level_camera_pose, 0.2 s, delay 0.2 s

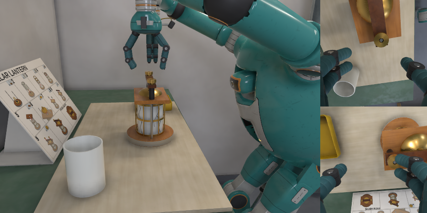R -29 114 939, 1 100 1, 5 1 -100, 71, tips 0 -49 146, 12 39 147, -12 39 147. L -40 111 743, 0 100 0, 99 0 -13, 73, tips 0 50 146, 12 -40 147, -12 -40 147. Base. Camera 403, 0 31 95, 100 -1 0
R493529485501600501505501400071t500500500i500500500m500500500 L490528436500600500599500487073t500500500i500500500m500500500 B500500500

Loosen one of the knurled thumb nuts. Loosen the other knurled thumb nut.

R491530476500600501504501400046t500516500i500488500m500488500 L494529440501600500569500428048t500486500i500513500m500513500
